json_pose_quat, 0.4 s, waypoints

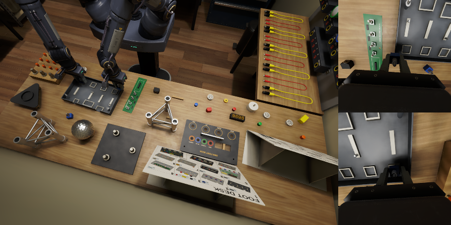R 416 -211 25, 1 0 -100, -6 -100 0, 35. L 423 48 77, 0 0 -100, -6 -100 0, 25. Base. Camera 839 422 858, -39 -7 -92, -25 97 3
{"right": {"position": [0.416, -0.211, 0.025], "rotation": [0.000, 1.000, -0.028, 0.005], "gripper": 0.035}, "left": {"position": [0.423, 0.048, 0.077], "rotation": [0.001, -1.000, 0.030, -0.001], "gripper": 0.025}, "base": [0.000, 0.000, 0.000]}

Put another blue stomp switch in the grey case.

{"right": {"position": [0.429, -0.208, 0.089], "rotation": [0.000, 1.000, -0.013, 0.004]}, "left": {"position": [0.423, 0.045, 0.078], "gripper": 0.000}}
